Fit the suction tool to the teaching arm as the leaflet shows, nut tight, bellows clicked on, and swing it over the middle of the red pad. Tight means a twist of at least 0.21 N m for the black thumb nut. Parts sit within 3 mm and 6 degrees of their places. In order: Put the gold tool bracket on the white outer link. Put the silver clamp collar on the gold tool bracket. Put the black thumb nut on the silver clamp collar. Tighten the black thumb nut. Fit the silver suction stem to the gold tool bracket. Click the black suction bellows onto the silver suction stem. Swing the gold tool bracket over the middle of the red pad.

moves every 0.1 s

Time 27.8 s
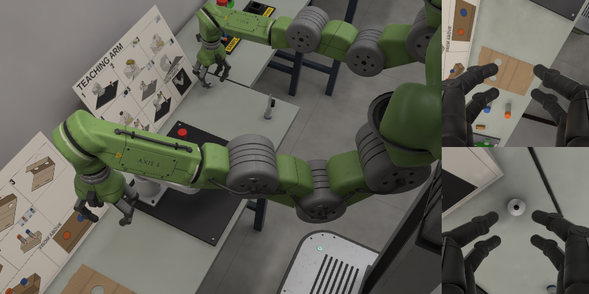C553 R494774530500600500584500554040t518472646i518529647m482529647r482471647e561694495 L444712366500600500599500487043t518529646i518470647m482470647r482530647e517674369

R504516501
R504522501
R503521501501499500500
R502514500
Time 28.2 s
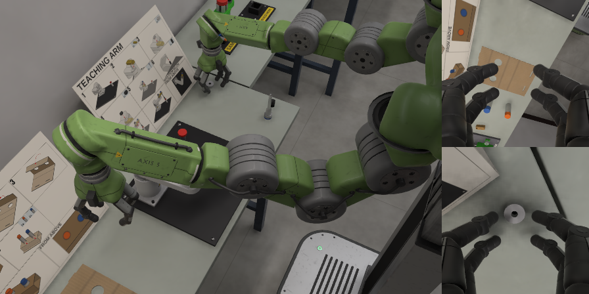C553 R495782531500600500584500554040t518472646i518529647m482529647r482471647e560697496 L444712366500600500599500487043t518529646i518470647m482470647r482530647e517674369

R502506499
hold
hold
hold
Rt500505500i500494500m500495500r500505500
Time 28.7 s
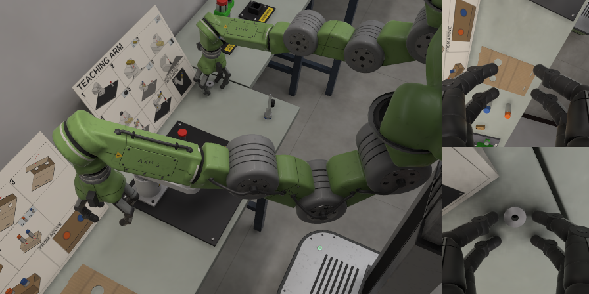C553 R494783531500600501584500554041t518472646i518529647m482529646r482472646e560697496 L444712366500600500599500487043t518529646i518470647m482470647r482530647e517674369

Rt500510500i500489500m500489500r500510500
Rt500503500i500494499m500493499r500506499
Rt500514496i500479493m500478493r500522493
Rt500525489i500464482m500464482r500536483
